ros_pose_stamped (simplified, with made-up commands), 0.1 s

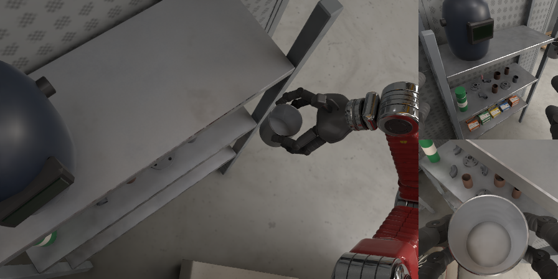R 152 -544 399, 66 -1 -75, -1 -100 0, 61, tips 18 -38 146, 18 39 146, -18 38 146, -18 -39 146. L 448 112 658, 19 -91 -37, -98 -21 0, 126, tips 18 74 147, 18 -74 147, -18 -74 147, -18 74 147. Camera 345 -240 1197, -5 -29 -96, -98 -16 10
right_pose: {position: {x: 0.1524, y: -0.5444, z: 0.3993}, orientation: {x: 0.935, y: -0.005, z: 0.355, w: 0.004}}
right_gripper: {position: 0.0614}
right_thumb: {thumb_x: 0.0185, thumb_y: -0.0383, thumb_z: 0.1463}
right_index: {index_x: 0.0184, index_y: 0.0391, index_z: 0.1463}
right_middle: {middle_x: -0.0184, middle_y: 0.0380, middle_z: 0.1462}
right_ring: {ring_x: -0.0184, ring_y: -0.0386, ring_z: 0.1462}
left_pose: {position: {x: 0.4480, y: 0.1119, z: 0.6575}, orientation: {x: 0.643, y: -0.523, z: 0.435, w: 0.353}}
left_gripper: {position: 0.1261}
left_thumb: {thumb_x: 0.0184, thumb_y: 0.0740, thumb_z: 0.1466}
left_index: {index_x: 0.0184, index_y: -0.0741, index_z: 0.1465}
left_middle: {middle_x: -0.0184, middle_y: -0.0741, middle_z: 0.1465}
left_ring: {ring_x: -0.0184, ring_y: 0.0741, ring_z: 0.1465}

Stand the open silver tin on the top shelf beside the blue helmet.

right_pose: {position: {x: 0.1714, y: -0.5363, z: 0.4473}, orientation: {x: 0.933, y: 0.031, z: 0.359, w: -0.011}}
right_gripper: {position: 0.0465}
right_thumb: {thumb_x: 0.0184, thumb_y: -0.0276, thumb_z: 0.1448}
right_index: {index_x: 0.0184, index_y: 0.0218, index_z: 0.1435}
right_middle: {middle_x: -0.0184, middle_y: 0.0209, middle_z: 0.1434}
right_ring: {ring_x: -0.0184, ring_y: -0.0207, ring_z: 0.1435}
left_pose: {position: {x: 0.4479, y: 0.1119, z: 0.6576}, orientation: {x: 0.643, y: -0.523, z: 0.435, w: 0.352}}
